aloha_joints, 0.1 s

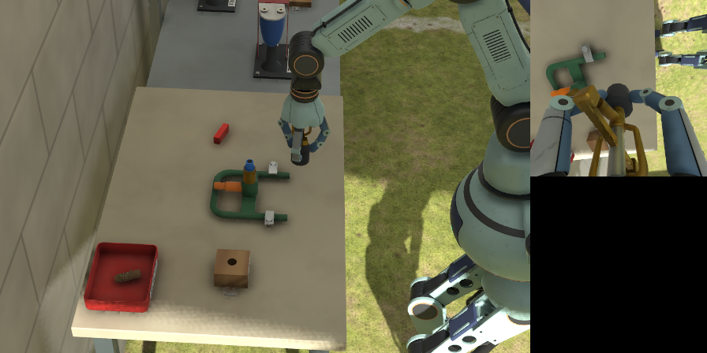R joints -5 14 111 -1 47 -138, 429 38 997, 0 0 -100, -80 59 0, 35, tips 0 -27 145, 21 12 145, -22 12 145. Torso joints 277. Base. Camera 310 1494 2265, 10 -73 -68, -99 -15 1
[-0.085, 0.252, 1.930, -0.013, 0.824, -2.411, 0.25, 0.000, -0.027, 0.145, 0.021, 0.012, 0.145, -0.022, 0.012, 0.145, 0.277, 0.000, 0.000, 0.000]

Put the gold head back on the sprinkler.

[-0.092, 0.304, 1.765, -0.013, 0.937, -2.316, 0.14, 0.000, -0.007, 0.136, -0.004, -0.002, 0.130, 0.004, -0.002, 0.129, 0.277, 0.000, 0.000, 0.000]
